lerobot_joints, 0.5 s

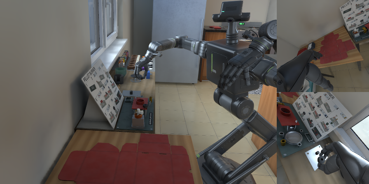R joints 103 89 -97 123 71 -56 32, 438 -370 120, 0 0 -100, 99 14 0, 19, tips 16 30 124, 24 65 125, 6 63 125, -10 42 56, -22 42 51. L joints -42 84 99 121 96 -101 25, 327 428 334, 0 0 -100, -100 0 0, 96, tips 15 12 123, 21 -106 124, 4 -106 125, -13 -107 122, -28 -104 102. Torso joints 200. Base. Camera 922 1155 630, -27 -89 -36, -96 28 2
{"right_j1.pos": 103.0, "right_j2.pos": 89.1, "right_j3.pos": -96.7, "right_j4.pos": 122.8, "right_j5.pos": 70.8, "right_j6.pos": -55.8, "right_j7.pos": 31.5, "right_grip.pos": 20, "right_thumb_x.pos": 15.8, "right_thumb_y.pos": 29.5, "right_thumb_z.pos": 124.1, "right_index_x.pos": 24.4, "right_index_y.pos": 64.6, "right_index_z.pos": 125.4, "right_middle_x.pos": 5.6, "right_middle_y.pos": 62.7, "right_middle_z.pos": 124.8, "right_ring_x.pos": -9.7, "right_ring_y.pos": 42.0, "right_ring_z.pos": 56.0, "right_little_x.pos": -21.8, "right_little_y.pos": 41.9, "right_little_z.pos": 50.7, "left_j1.pos": -41.7, "left_j2.pos": 84.0, "left_j3.pos": 98.9, "left_j4.pos": 120.6, "left_j5.pos": 96.0, "left_j6.pos": -100.7, "left_j7.pos": 25.2, "left_grip.pos": 100, "left_thumb_x.pos": 15.0, "left_thumb_y.pos": 12.0, "left_thumb_z.pos": 123.1, "left_index_x.pos": 21.1, "left_index_y.pos": -105.6, "left_index_z.pos": 124.2, "left_middle_x.pos": 4.0, "left_middle_y.pos": -106.2, "left_middle_z.pos": 125.3, "left_ring_x.pos": -12.6, "left_ring_y.pos": -106.9, "left_ring_z.pos": 121.5, "left_little_x.pos": -28.2, "left_little_y.pos": -104.4, "left_little_z.pos": 102.2, "t1.pos": 200.1, "forward.pos": 0.0, "left.pos": 0.0, "turn_left.pos": 0.0}

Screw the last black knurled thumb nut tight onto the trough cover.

{"right_j1.pos": 105.8, "right_j2.pos": 65.8, "right_j3.pos": -100.8, "right_j4.pos": 120.4, "right_j5.pos": 61.6, "right_j6.pos": -60.7, "right_j7.pos": 54.3, "right_grip.pos": 4, "right_thumb_x.pos": 17.7, "right_thumb_y.pos": 43.3, "right_thumb_z.pos": 120.1, "right_index_x.pos": 22.8, "right_index_y.pos": 56.3, "right_index_z.pos": 122.5, "right_middle_x.pos": 6.1, "right_middle_y.pos": 57.0, "right_middle_z.pos": 121.9, "right_ring_x.pos": -10.1, "right_ring_y.pos": 41.5, "right_ring_z.pos": 56.6, "right_little_x.pos": -21.3, "right_little_y.pos": 41.7, "right_little_z.pos": 51.4, "left_j1.pos": -41.7, "left_j2.pos": 84.1, "left_j3.pos": 98.9, "left_j4.pos": 120.6, "left_j5.pos": 96.1, "left_j6.pos": -100.7, "left_j7.pos": 25.2, "left_grip.pos": 100, "left_thumb_x.pos": 15.0, "left_thumb_y.pos": 12.0, "left_thumb_z.pos": 123.1, "left_index_x.pos": 21.1, "left_index_y.pos": -105.6, "left_index_z.pos": 124.2, "left_middle_x.pos": 4.0, "left_middle_y.pos": -106.2, "left_middle_z.pos": 125.3, "left_ring_x.pos": -12.6, "left_ring_y.pos": -106.9, "left_ring_z.pos": 121.5, "left_little_x.pos": -28.2, "left_little_y.pos": -104.4, "left_little_z.pos": 102.2, "t1.pos": 199.8, "forward.pos": 0.0, "left.pos": 0.0, "turn_left.pos": 0.0}
